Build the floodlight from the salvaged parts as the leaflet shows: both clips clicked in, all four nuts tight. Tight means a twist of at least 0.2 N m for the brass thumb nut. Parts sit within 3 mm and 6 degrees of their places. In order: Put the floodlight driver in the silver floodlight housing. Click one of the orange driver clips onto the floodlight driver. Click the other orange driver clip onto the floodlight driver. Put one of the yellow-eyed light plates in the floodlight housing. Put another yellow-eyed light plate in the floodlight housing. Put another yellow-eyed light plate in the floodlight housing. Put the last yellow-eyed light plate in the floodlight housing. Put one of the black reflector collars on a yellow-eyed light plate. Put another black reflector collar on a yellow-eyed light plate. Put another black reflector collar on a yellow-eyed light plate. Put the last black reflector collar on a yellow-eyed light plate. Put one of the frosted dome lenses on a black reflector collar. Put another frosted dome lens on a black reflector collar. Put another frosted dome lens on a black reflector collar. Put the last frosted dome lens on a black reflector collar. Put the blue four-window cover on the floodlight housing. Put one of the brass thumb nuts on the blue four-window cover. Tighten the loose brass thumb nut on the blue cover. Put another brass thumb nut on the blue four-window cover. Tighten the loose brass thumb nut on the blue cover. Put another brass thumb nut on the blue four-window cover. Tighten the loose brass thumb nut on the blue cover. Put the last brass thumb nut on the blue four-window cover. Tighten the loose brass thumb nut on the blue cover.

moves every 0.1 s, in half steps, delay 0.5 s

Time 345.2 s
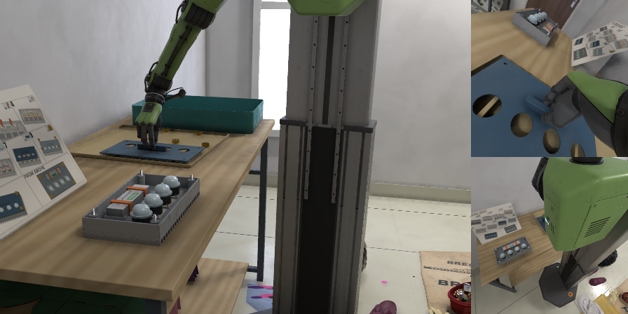C516 R434604635500600500472500404008t515534624i525557626m507557625r490540559e472498636

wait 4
R499486502499496497500
R497470501498494492500
R486460497496494491500
R472452493496494491500
R449450485
R432456478500498500500
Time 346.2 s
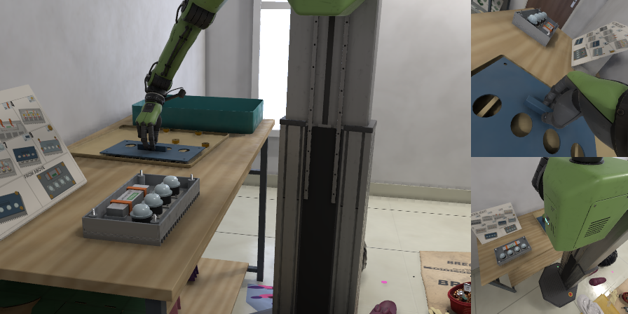C516 R434604635500600500473500404008t515534624i525557626m507557625r490538558e472498637

R425470470503504504500
R426482464504510505500
R434490459504514505500
R440492460504516505500
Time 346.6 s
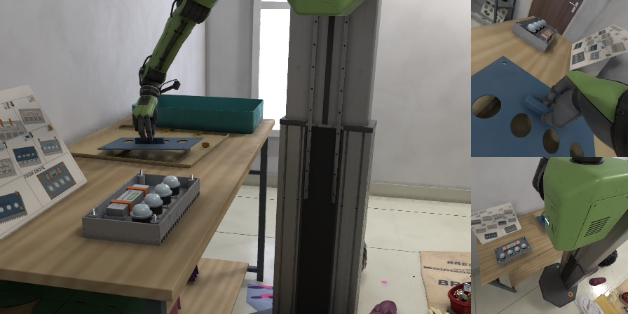C516 R429595635506600498477499403008t515534624i525557625m507557625r490538558e466492635

R448494462504516505500
R454494468503514502500
R460494473503512502500
R467494477501512503500
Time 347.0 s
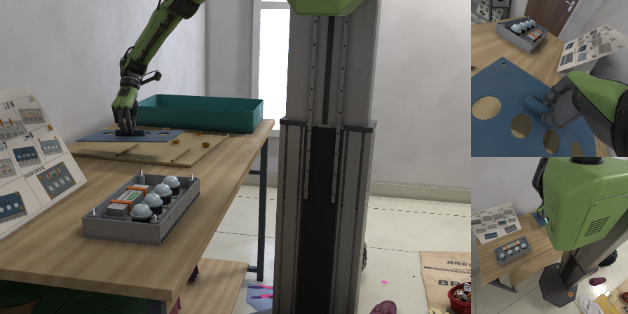C516 R414590628505600499473500404008t515534624i525557625m507557626r490538558e458490630

R475494479501510503500
R481494485
R490494492501504503500
hold
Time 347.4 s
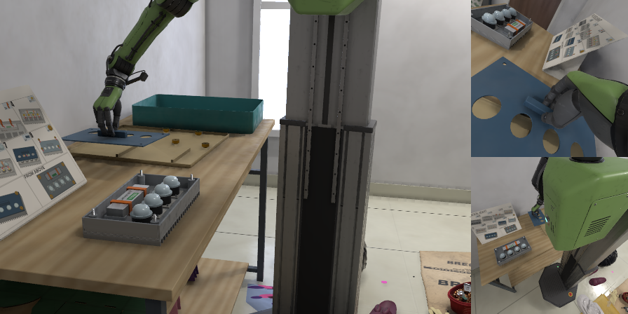C516 R403589620503600501463502407008t515534624i525557625m507557626r490538558e454489627

R502496501500500500500
hold
R500498500 B500500499
B500500490
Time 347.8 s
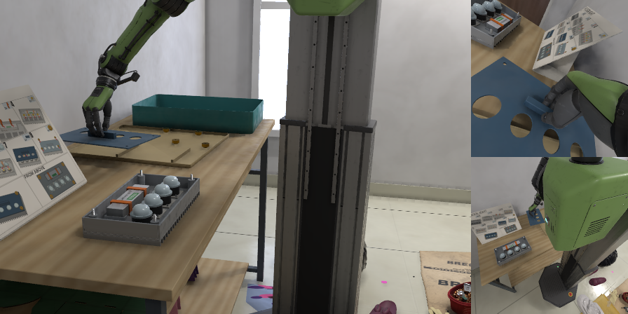C516 R398589616502600502457502410008t515534624i525557625m507557626r490538558e453489625

B500500473
B500500455
R502498505 B500500444
R502498505 B500500442
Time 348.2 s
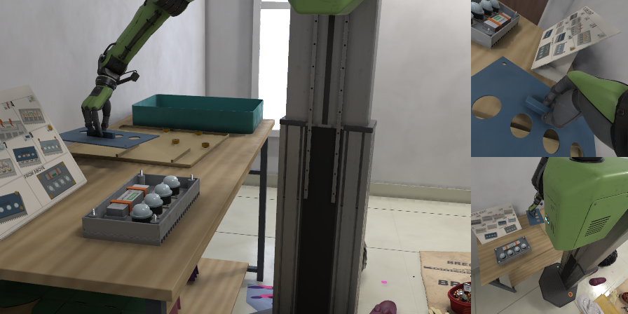C516 R398588616501600502457502410008t515534624i525557625m507557626r490538558e453489626

R501496503 B500500450
B500500465
R498496495 B500500484
R497498494
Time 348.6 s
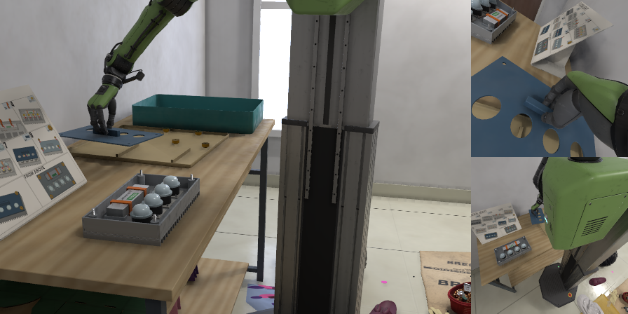C516 R402589631501600502448502414008t515534624i525557625m507557626r490538558e460489637

hold
hold
hold
hold
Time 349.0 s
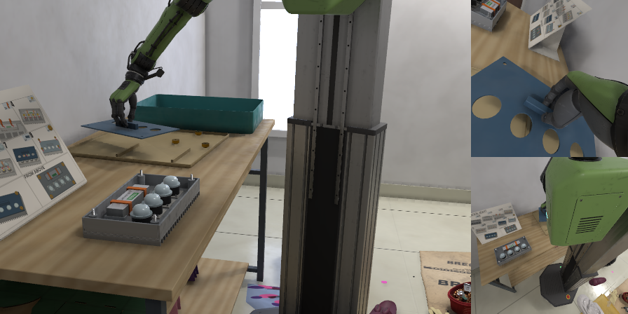C516 R411588652502600501438502422008t515533624i525557625m507557626r490538558e468489648

R494498483500502500500
R485502464500506500500
R476506448500508500500
R473506437500510500500
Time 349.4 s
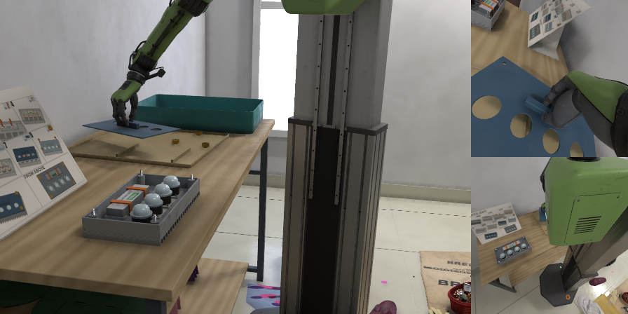C516 R411589651502600501438502422008t515533624i525557625m507557626r490538558e468489648

R471506424501514498500
R474506415502516501500
R480504411502518501500
R486500410500520500500
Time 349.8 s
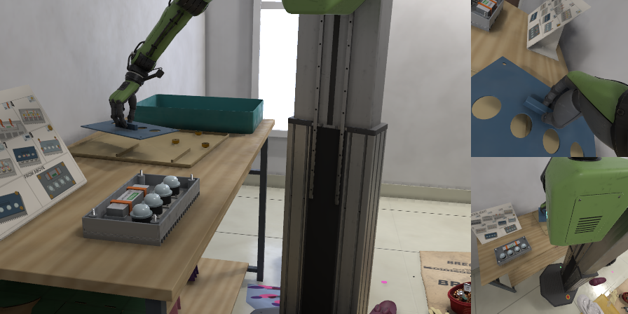C516 R409589646502600501435502424008t515533624i525557625m507557626r490538558e466488647

R497498411500522500500
R508496411500524500500
R522496414500526500500
R535494421500528500500
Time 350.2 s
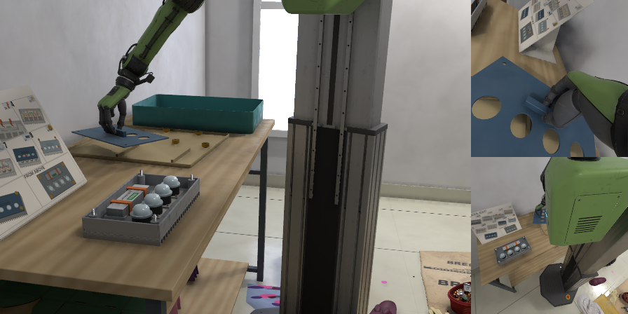C516 R403592629502600502428503431008t515533624i525557625m507557626r490538558e462486645

R541486431501532498500
R544476442501538498500
R545468452500542500500
R550464464499542502500
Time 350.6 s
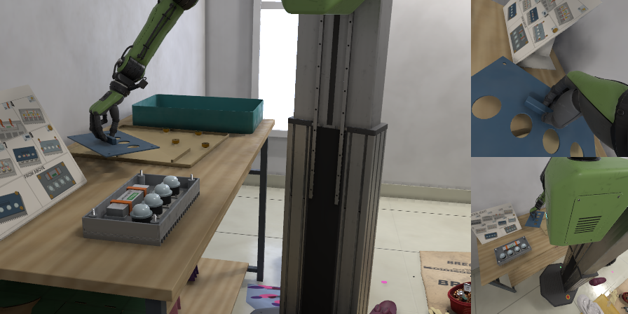C516 R404592610503600502417503444008t515533624i525557625m507557626r490538558e460484644

R558468477500538500500
R566476488502534501500
R564478496502528501500
R558478502500524500500
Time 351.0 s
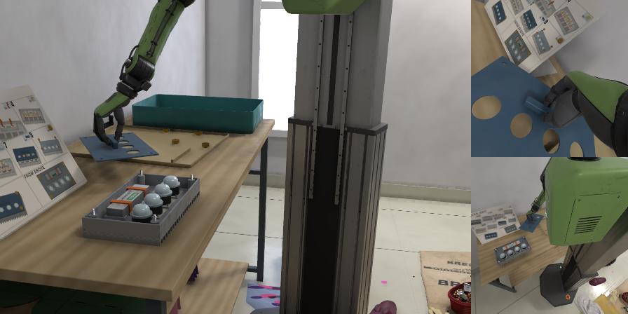C516 R413589596504600501405504468008t515533624i525556625m507557626r490538558e458481643

R550480505501520498500
R541482504501516498500
R532486504501512498500
R526488503500510500500
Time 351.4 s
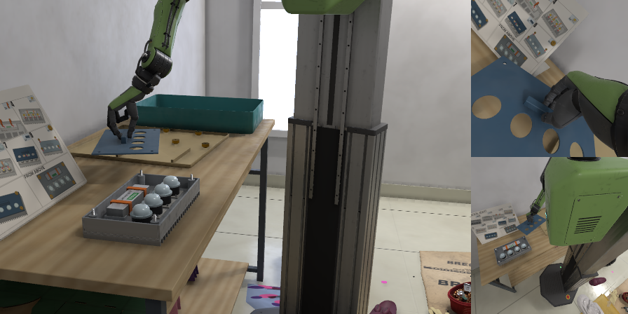C516 R425583592503600500400503495008t515533624i525556625m507557626r490538558e459481644

R517492503
hold
hold
hold
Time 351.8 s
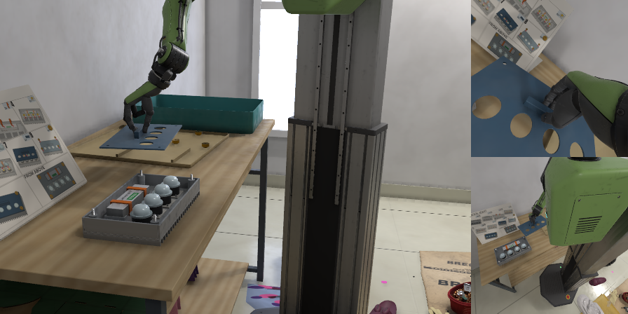C516 R434579592503600500400503509008t515533624i525557625m507557625r490538558e460480645

hold
R504498500
R506498501
R506498501500500500500
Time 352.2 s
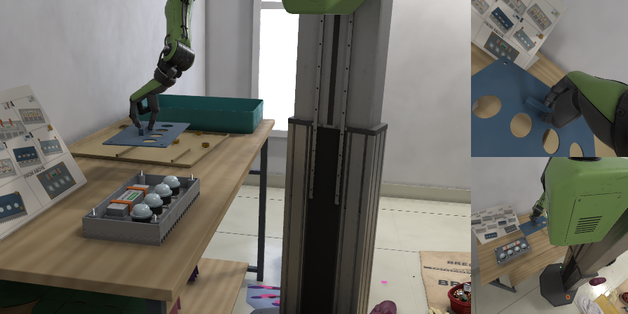C516 R437578593503600500401503512008t515533624i525556625m507557626r490538558e460480646

R504498500
hold
R503498499500500500500
hold
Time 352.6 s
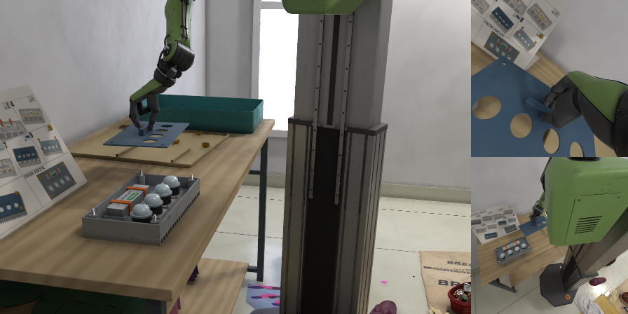C516 R437578593503600500401503512008t515533624i525556625m507557625r490538558e461480646

B500500507
B500500521
B500500537
R502498497 B500500550
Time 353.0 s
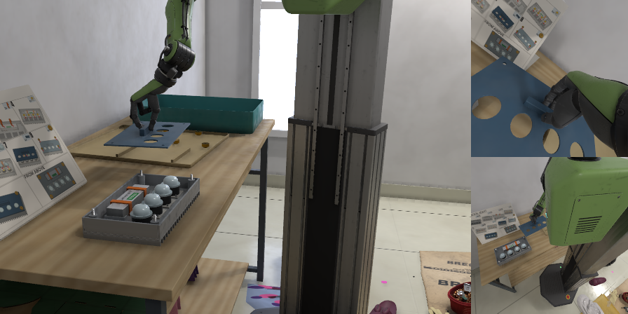C516 R437578593503600500401503512008t515533624i525557625m507557625r490538558e461481646

R503498495 B500500560
B500500568
B500500573
B500500573
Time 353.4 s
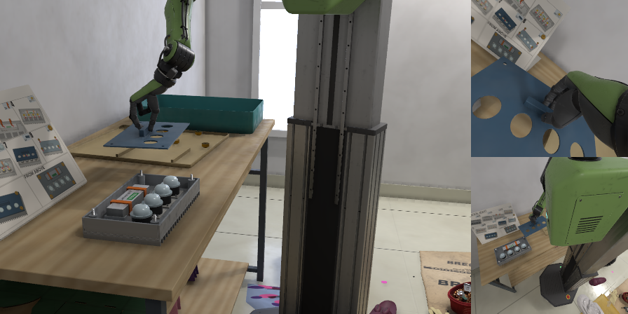C516 R437578588503600500400503509008t515533624i525557625m507557625r490538558e457481640

B500500571
B500500566
B500500558
B500500546
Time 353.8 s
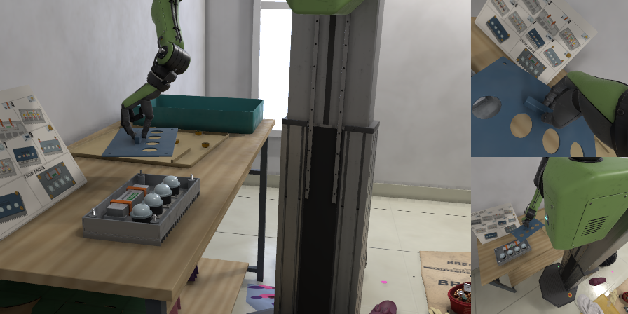C516 R436578565503600501401503490008t515533624i525556625m507557625r490538558e447482620

B500500532
B500500517
R500498504
hold
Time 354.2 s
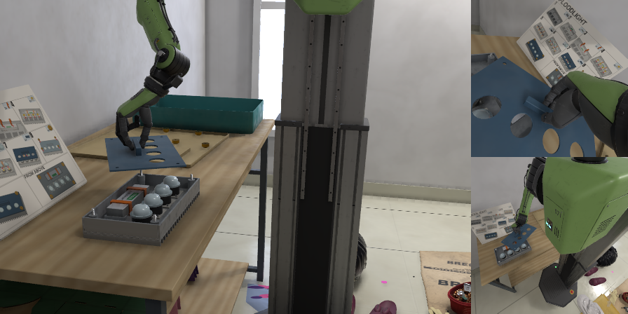C516 R441578540503600502405503470008t515533624i525557625m507557625r490538558e440482597

hold
hold
hold
R508500502500506500500
